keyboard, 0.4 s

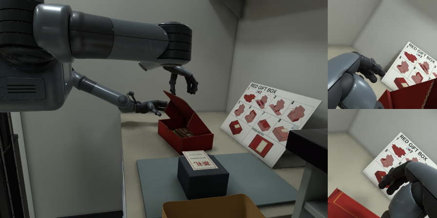R 91 183 937, 12 99 7, 90 -13 41, 66, tips 17 6 124, 27 88 125, 6 88 125, -16 89 121. L 22 309 1049, 78 21 -59, -62 16 -77, 83, tips 17 3 124, 28 -97 125, 6 -96 125, -17 -97 121. Base. Camera 1275, 1 27 96, 100 -5 0

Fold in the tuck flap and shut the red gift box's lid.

R> a1 r1 w6 z2 thumb 0 -1 0 L> d7 f2 s9
